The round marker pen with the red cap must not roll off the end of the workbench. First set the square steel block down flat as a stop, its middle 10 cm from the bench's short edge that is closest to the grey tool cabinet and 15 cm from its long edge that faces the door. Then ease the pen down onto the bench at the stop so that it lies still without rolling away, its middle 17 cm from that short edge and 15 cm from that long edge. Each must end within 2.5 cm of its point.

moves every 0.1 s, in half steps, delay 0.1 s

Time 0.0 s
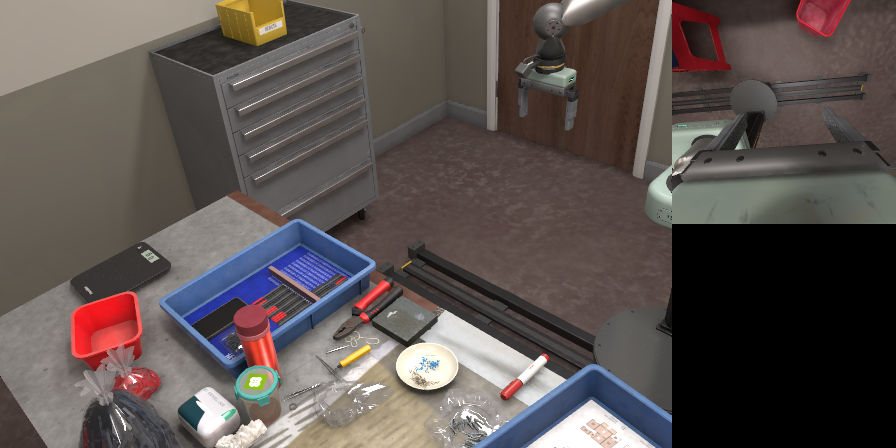C535 R600682592500600500434500575110e683592577

hold
B500496500
B500484500
B500469500
B500456500
B500447500
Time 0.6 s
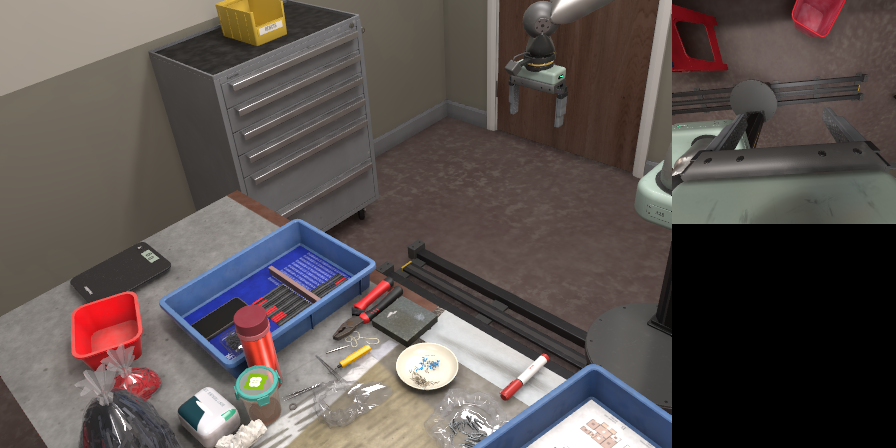C535 R592682601500600500434500575110e675592586

B500443500
B500444500
B500450500
B500460500
B501473500
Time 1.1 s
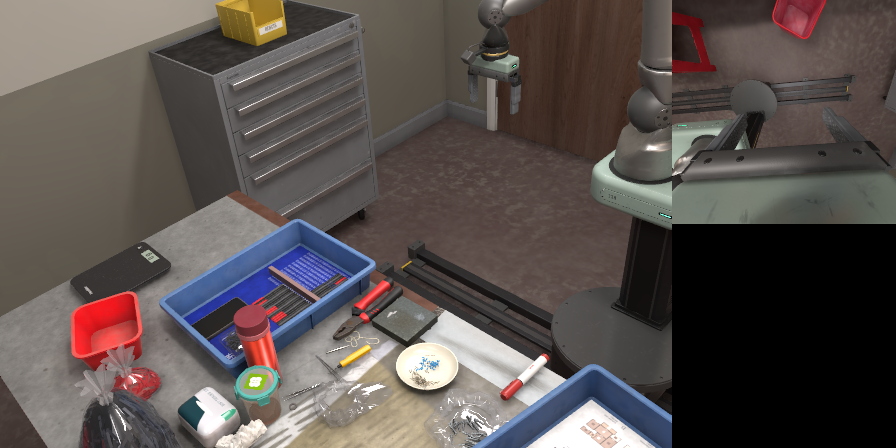C535 R572682623500600500434500575110e656592607

B501488500
hold
hold
hold
hold
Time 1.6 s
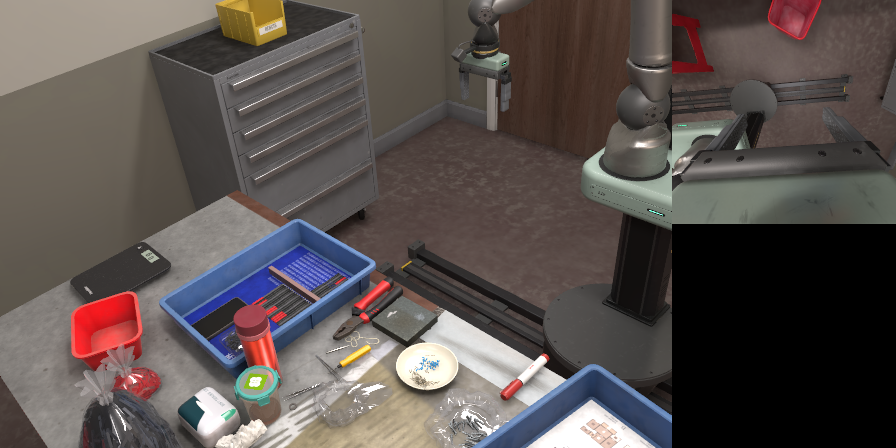C535 R571682625500600500434500575110e654592609

hold
R493506486500504502500
R482512471501510504500
R470520450501518506500
R461528434500524510500
R454534420499528512500
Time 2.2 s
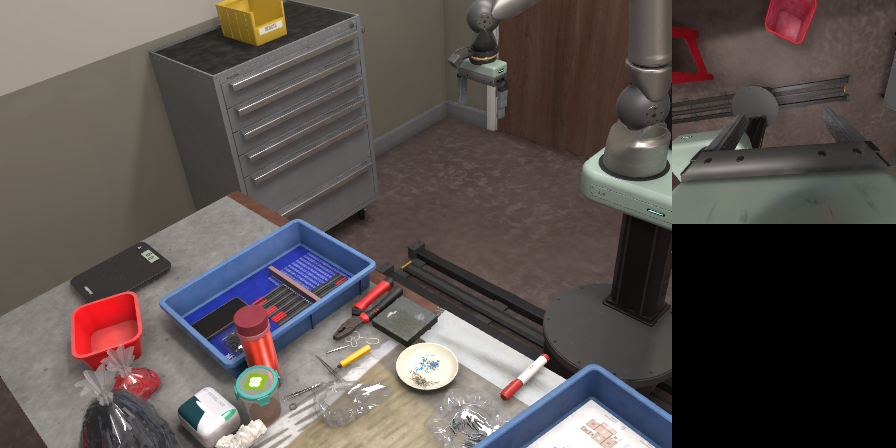C535 R567684619497600500440498580110e652592608

R449534415501530513500
R448536412501532513500
R449536415499532512500
R449536415499532514500
R449536415501530515500
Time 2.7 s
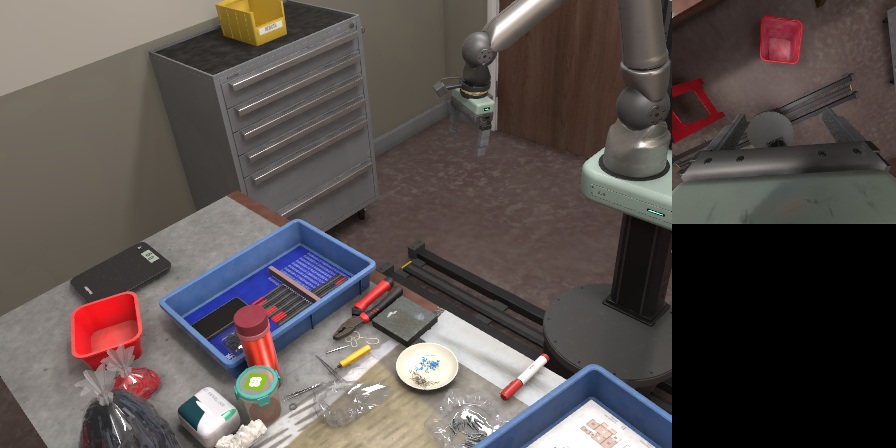C535 R553694595486599503466492594110e641594603

R450536413501530513500
R449536415499532512500
R447536414499532514500
R449534415501532515500
R449534415501532513500
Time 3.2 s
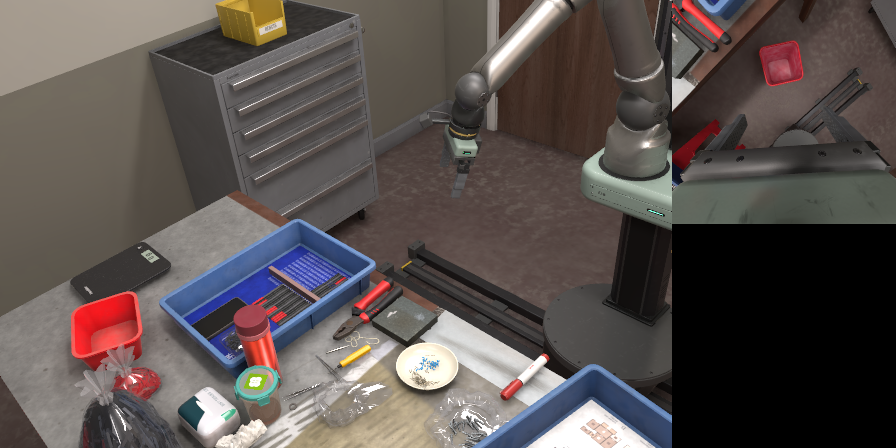C535 R539704571476597510496489599110e626600591

R451536415499530512500
R451536417499530514500
R449536415501532515500
R449536415501532513500
R451538417499532512500
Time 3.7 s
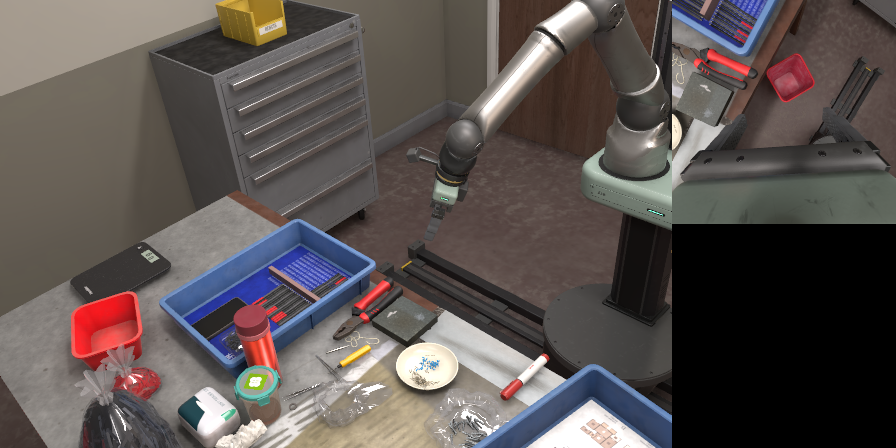C535 R525714548469593519528490596110e614613569

R453542418499530514500
R453546418501530515500
R454548422501530515500
R455552424501530513500
R460552430499528512500
